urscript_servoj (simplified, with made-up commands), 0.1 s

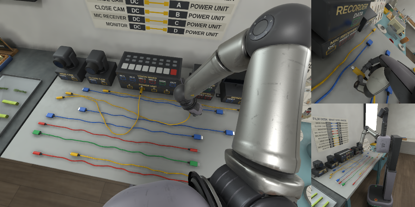R joints 129 20 11 120 94 48 8, 401 -230 28, 24 13 -96, -35 -92 -21, 2, tips 15 28 90, 16 47 91, 6 38 53, -8 36 47. Torso joints 825. Base. Head -10 59. Camera 117 -13 622, 51 -9 -86, -17 -98 0
servoj([2.2436, 0.3521, 0.1996, 2.1006, 1.6395, 0.8412, 0.1396])
rq_move(249)
set_thumb([0.015, 0.028, 0.090])
set_index([0.016, 0.047, 0.091])
set_middle([0.006, 0.038, 0.053])
set_ring([-0.008, 0.036, 0.047])
set_torso([0.825])
set_base([0.000, 0.000, 0.0000])
set_head([-0.1751, 1.0281])

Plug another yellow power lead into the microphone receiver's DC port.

servoj([2.1907, 0.3685, 0.2021, 1.9914, 1.6670, 0.8440, 0.0540])
rq_move(255)
set_thumb([0.017, 0.038, 0.085])
set_index([0.018, 0.036, 0.084])
set_ring([-0.008, 0.037, 0.047])
